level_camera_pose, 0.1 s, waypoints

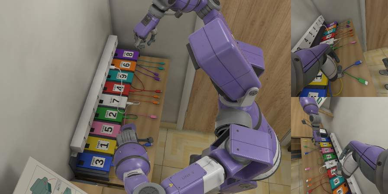R 3 815 832, 1 100 0, -81 1 -58, 4, tips 18 33 107, 18 61 108, 6 44 74, -10 40 66. L -47 1103 547, 11 99 -3, 19 -5 -98, 5, tips 18 -33 107, 18 -61 108, 6 -44 74, -10 -40 66. Base. Camera 2078, 0 82 58, 100 0 0
R501704458501600500419501442004t500500500i500500500m500500500r500500500 L488776387511599497519495402005t500500500i500500500m500500500r500500500 B500500500

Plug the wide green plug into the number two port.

R501704458501600500418501442005t500499500m500499500 L490782385511599493487494401005t500501500m500500499
